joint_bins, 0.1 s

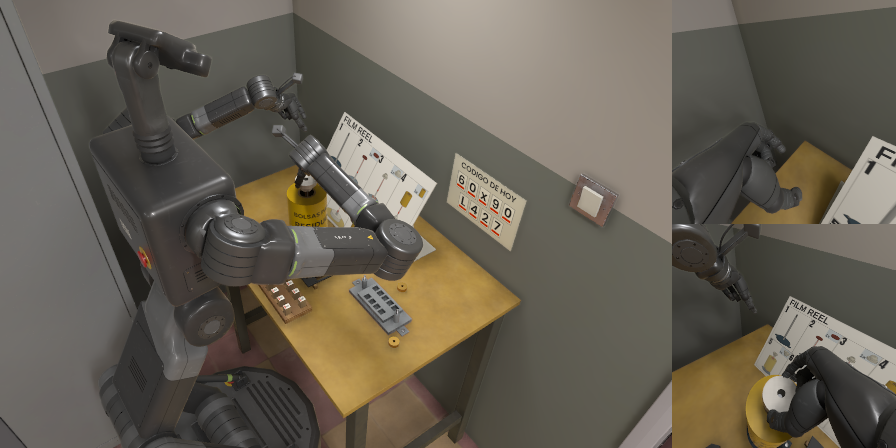R joints 68 18 -78 114 41 -71 84, 387 119 235, -13 40 -91, 95 32 0, 32, tips 15 14 124, 15 77 126, 7 45 62, -10 42 56, -22 42 51. L joints 31 47 -21 106 22 -83 91, 549 367 227, 42 -27 -87, -54 -84 0, 36, tips 15 -12 125, 16 -83 125, 6 -44 74, -10 -40 66, -22 -39 60. Torso joints 381. Base. Camera -234 -826 1097, 45 59 -67, 79 -61 0

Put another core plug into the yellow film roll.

128 128 128 128 128 128 128 45 129 129 128 128 128 128 128 128 128 128 128 128 128 128 128 128 128 128 128 128 128 128 97 128 128 128 128 128 128 128 128 128 128 128 128 128 128 128 128 128 128 128
